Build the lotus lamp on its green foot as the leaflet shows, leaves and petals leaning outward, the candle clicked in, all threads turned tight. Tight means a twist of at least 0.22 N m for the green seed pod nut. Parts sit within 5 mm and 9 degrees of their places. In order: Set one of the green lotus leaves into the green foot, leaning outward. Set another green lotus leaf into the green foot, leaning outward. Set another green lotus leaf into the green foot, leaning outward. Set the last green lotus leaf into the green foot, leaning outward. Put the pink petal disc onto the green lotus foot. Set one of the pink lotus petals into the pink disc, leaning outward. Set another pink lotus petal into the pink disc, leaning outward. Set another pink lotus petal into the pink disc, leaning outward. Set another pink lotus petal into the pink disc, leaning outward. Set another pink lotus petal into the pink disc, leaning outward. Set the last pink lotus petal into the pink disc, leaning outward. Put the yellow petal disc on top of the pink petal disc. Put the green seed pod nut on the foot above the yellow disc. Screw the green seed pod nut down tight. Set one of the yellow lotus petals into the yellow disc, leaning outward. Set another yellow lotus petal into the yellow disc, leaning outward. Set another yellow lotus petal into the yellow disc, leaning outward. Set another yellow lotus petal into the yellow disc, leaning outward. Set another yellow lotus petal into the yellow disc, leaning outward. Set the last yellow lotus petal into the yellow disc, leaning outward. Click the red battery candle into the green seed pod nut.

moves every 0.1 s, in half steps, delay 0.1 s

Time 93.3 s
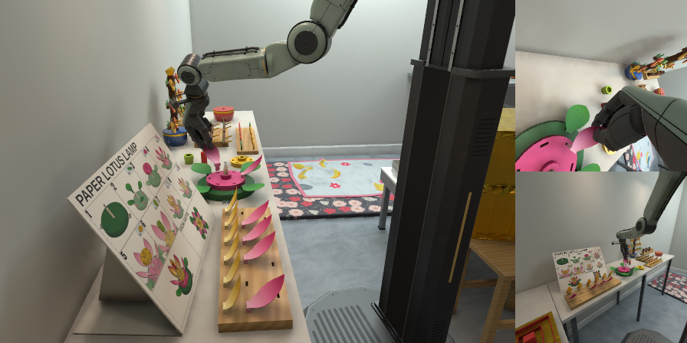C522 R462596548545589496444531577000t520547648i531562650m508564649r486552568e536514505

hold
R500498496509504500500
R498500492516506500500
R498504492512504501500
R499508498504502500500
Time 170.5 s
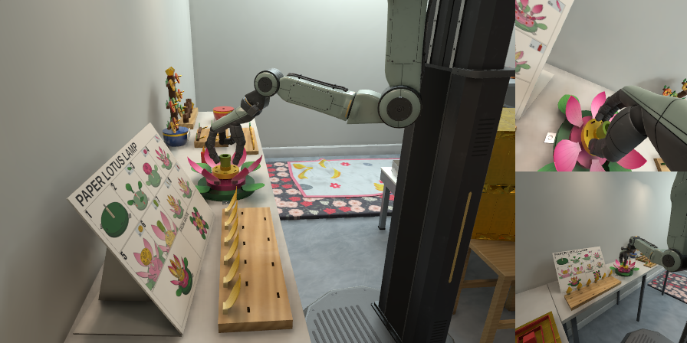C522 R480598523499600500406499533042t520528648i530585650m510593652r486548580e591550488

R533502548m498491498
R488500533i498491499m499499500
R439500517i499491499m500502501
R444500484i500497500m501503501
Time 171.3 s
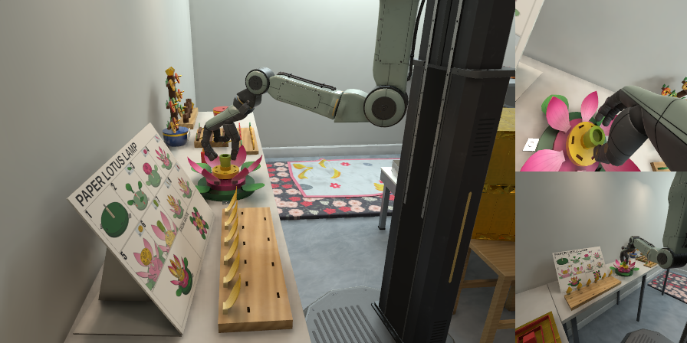C522 R474598527500600500406500534046t508520648i530585650m508585650r486548580e584550490

R518502479t510510500
R534502516t501502500
R530498543t497499500
R516498534
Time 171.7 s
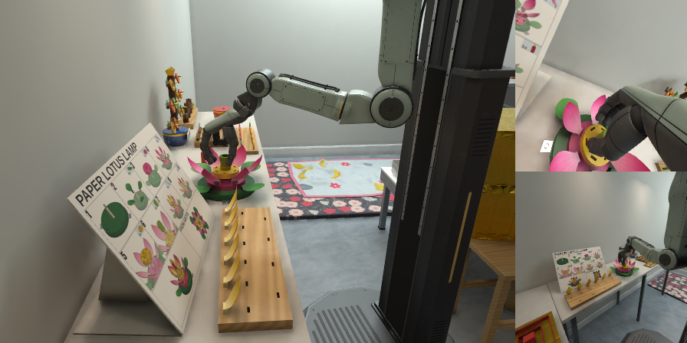C522 R476598522500600500406499534038t523529649i530585650m508585650r486548580e588550489

hold
R497502499
hold
Rt500502500i500498500m500498500
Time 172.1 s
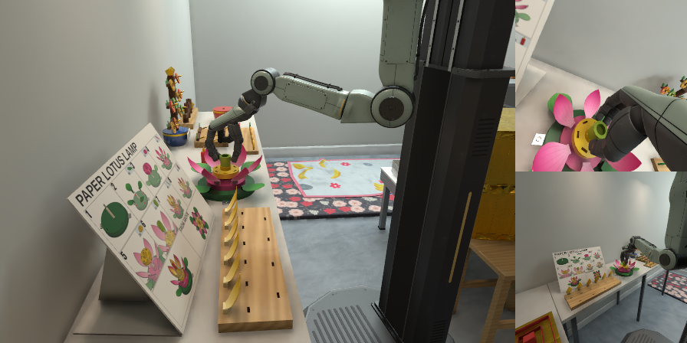C522 R478598527499600500406499534039t520527649i530585650m508585650r486548580e588550489

Rt500505500i500495500m500495500
Rm500495500
Rt499505500i500495500m500495500
Rt499500500i500495500m500500499
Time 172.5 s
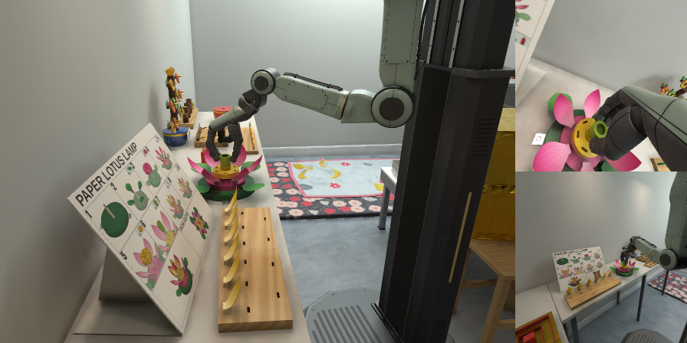C522 R478598527499600500406499534032t520531649i530581650m508582650r486548580e588550489

Ri500499500m500499500
Rt501512497i499495498m500494498r500500498
Rt502524493i499490497m499488496r500500496
hold
Ri499490497r500500496
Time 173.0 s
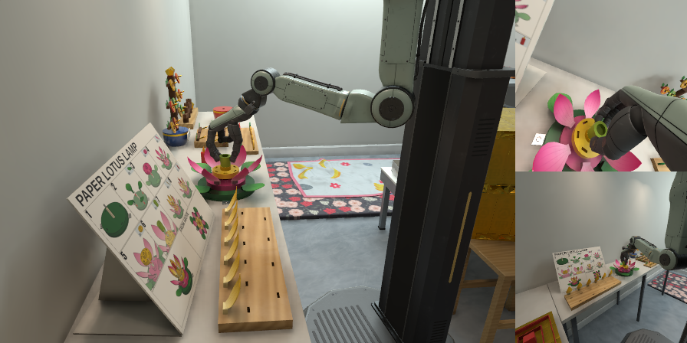C522 R478598527499600500406499534028t520533648i530579650m508580650r486549578e588550489

Rt502522494i498489497m500489496r500500497
Rr500500497
R500498500500504500500t502523493r500501497
R500500500500522500500m500488496r500501497
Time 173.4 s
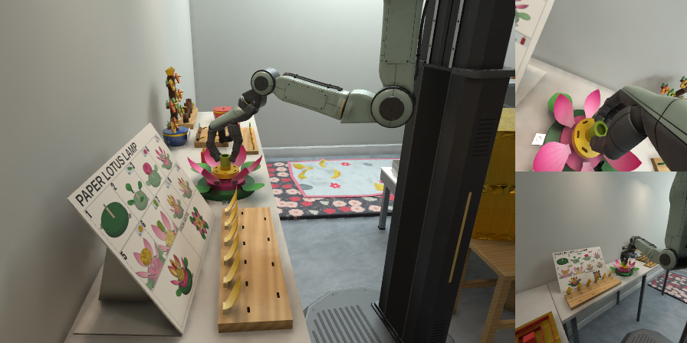C522 R478598527499600500406499534027t520533648i530579650m508580649r486549574e588550489

R500500500500542500500t502524493i499488497r500501497
R500500500500552500500r500501497
R501500502502554499500t506528491i498487496m499485494r500501497
R501500502501552497500t509530490i497487496m499484494r500501498
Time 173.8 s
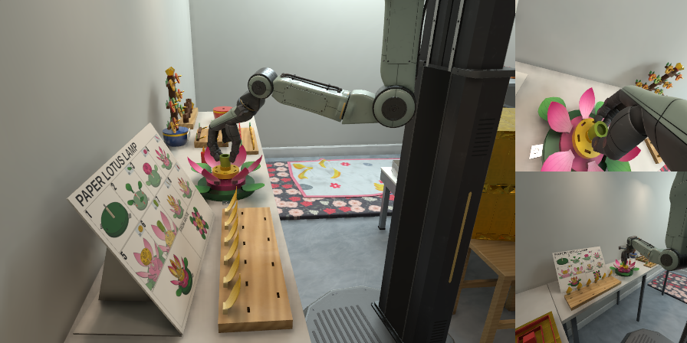C522 R478598526499600500418499558026t515534648i532577650m509580650r486550570e588550489

R501500502499540498500t510530490r500501498
R502500504500528500500t511530490r500501499
R502500504500524500500t513530490
R500500500500500500500
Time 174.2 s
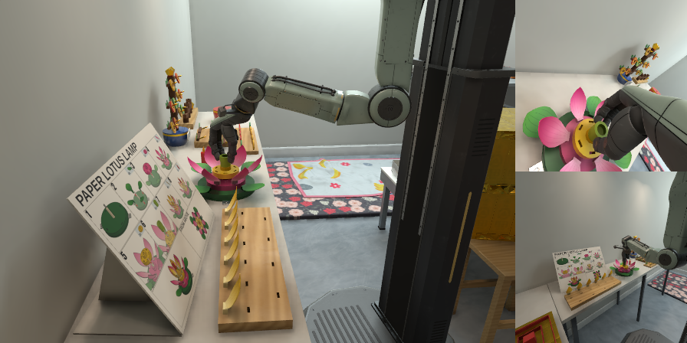C522 R478598526499600501439499579025t514534648i531576649m509580650r486551567e585550491

hold
Rt514531490
R501500502
hold
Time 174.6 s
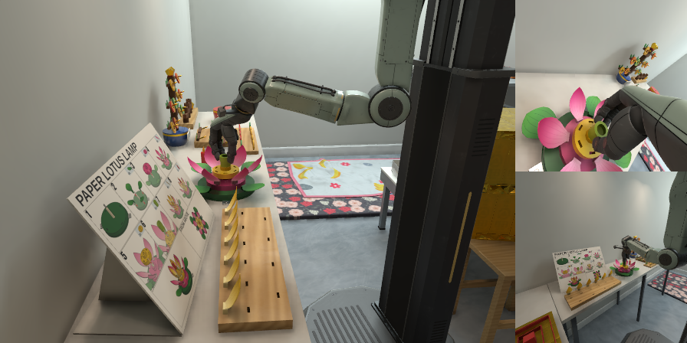C522 R478598526499600501438499579025t515534648i531577649m509580650r486552567e585550491

Rt512528491i497488496m499486494
Rt506513497i499495499m499493498
Rt500499500i501500500m500499500
Ri500501500m500501500
R500500500
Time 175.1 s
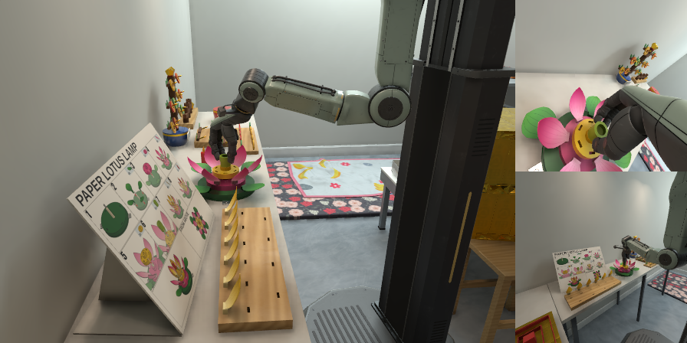C522 R478598527499600501438499579028t514532648i532578650m508580650r486552567e585550491

Rt501500500i499501500m500501500
R500500500500500500500t501499500i500502500m500502500
Rt502494500i500506500m500506500r500499502
Rt504494500i499507500r500498506
Rt504496500i499504500m500502500r500497508
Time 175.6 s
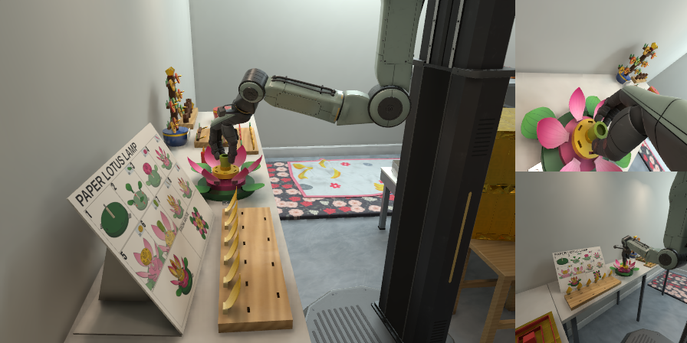C522 R478598527499600501439499579034t515530648i532581650m509583650r486551567e585550491

Rt503500500r500498508
Rr500499506
R500498500r500500504
hold
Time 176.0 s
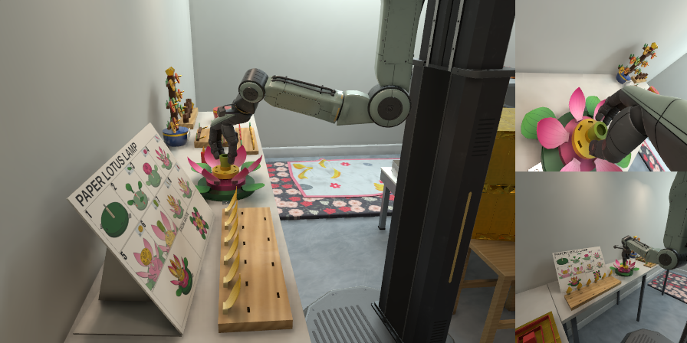C522 R478598527499600501439499579040t519526648i531585650m508586650r486548577e585550491

R500498500
Rr500500501
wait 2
R502482499
R502464499
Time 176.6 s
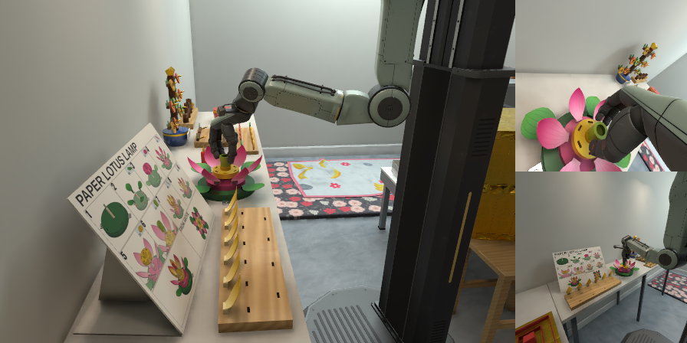C522 R478598527499600501439499579040t519527648i531585650m508585650r486548580e585550491

R500458500
R500462500
R500476500
hold
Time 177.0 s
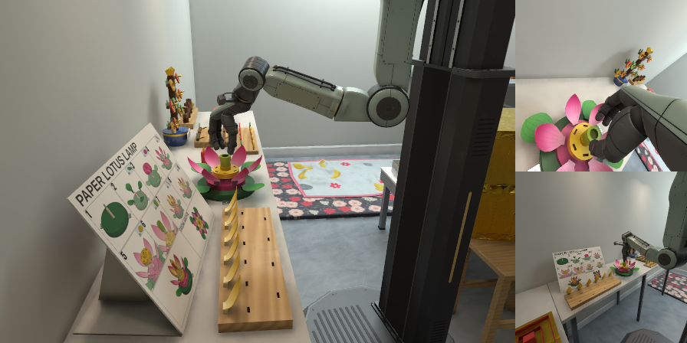C522 R478589527499600501439499579040t519527648i531585650m508585650r486548580e584550491

hold
hold
R500500482501488493500t500503500i500497500m500496500
R502500461503472485500t500506500i500494500m500493500
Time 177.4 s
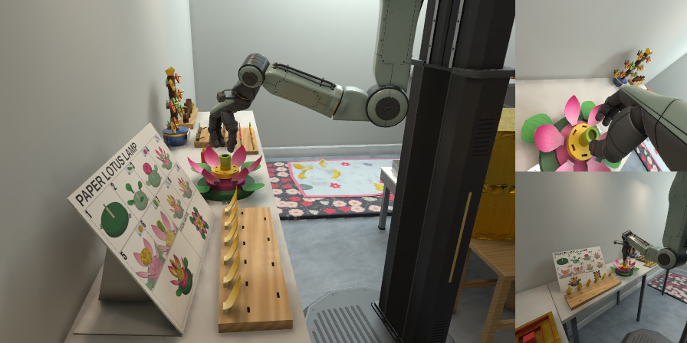C522 R478588526500600501438499578039t519527648i531585650m508585650r486548580e584550491

R504500430506450474500t500509500i500491500m500495500
R506502404506432465500t500504500i500495500m500494500
R507504390508422460500t500503500i500495500m500495500
R509506384508416460500t500503500
